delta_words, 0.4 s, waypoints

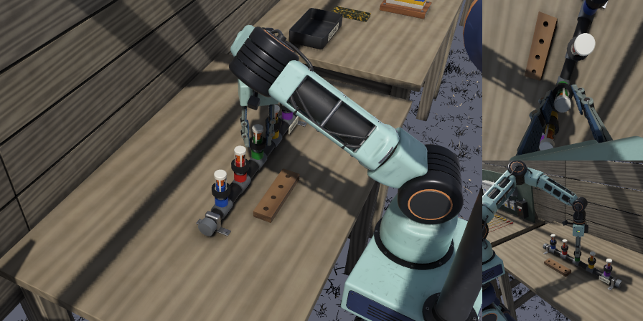R 34 892 1127, 0 100 0, -99 0 -11, 44. Base. Camera 1004, -1 65 76, 100 1 0

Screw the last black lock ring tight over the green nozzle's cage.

R right 1 open 15 B500500500
